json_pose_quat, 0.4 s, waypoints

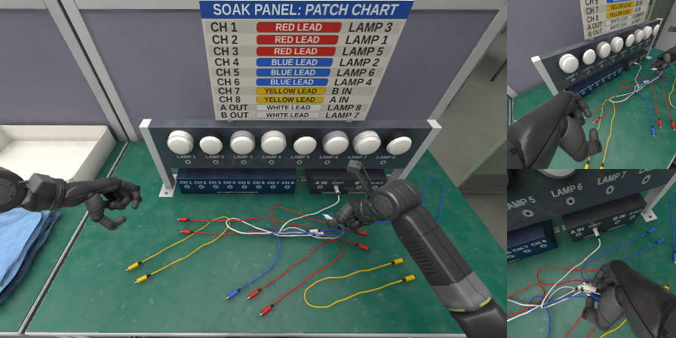R 412 -212 894, -9 64 -76, 65 -54 -53, 8, tips 17 30 107, 18 62 107, 7 45 63, -10 43 56, -22 42 51. L 351 275 1028, -21 -46 -86, -95 32 6, 13, tips 17 -27 106, 18 -66 108, 6 -43 75, -10 -40 66, -22 -39 60. Base. Head 0 47. Camera 70 1 1485, 68 0 -73, 0 -100 0
{"right": {"position": [0.412, -0.212, 0.894], "rotation": [0.335, -0.874, -0.343, -0.078], "gripper": 0.008, "thumb": [0.017, 0.030, 0.107], "index": [0.018, 0.062, 0.107], "middle": [0.007, 0.045, 0.063], "ring": [-0.010, 0.043, 0.056], "little": [-0.022, 0.042, 0.051]}, "left": {"position": [0.351, 0.275, 1.028], "rotation": [0.228, 0.571, -0.778, 0.128], "gripper": 0.013, "thumb": [0.017, -0.027, 0.106], "index": [0.018, -0.066, 0.108], "middle": [0.006, -0.043, 0.075], "ring": [-0.010, -0.040, 0.066], "little": [-0.022, -0.039, 0.060]}, "base": [0.000, 0.000, 0.000], "head": [0.001, 0.821]}

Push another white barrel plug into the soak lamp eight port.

{"right": {"position": [0.453, -0.297, 0.908], "rotation": [0.394, -0.900, -0.142, -0.117], "gripper": 0.000, "thumb": [0.020, 0.052, 0.095], "index": [0.022, 0.043, 0.096], "little": [-0.021, 0.041, 0.051]}, "left": {"position": [0.352, 0.275, 1.028], "ring": [-0.010, -0.040, 0.067], "little": [-0.020, -0.039, 0.059]}}
